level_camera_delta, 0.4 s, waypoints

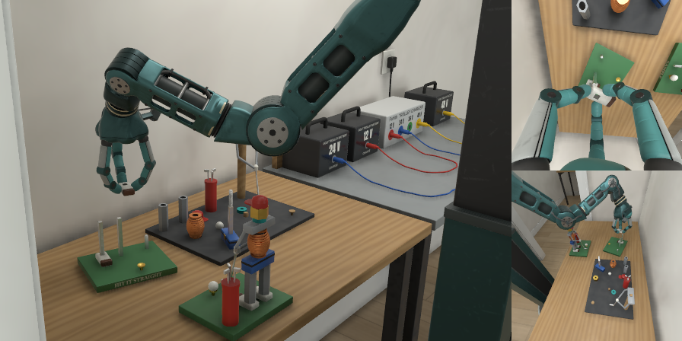R -243 436 1118, 0 100 2, 43 2 -90, 22, tips 0 -19 151, 17 10 152, -17 10 152. Camera 606, 1 34 94, 100 -2 0

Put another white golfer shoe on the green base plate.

R486524492500495501485t500506497i490494495m510494495
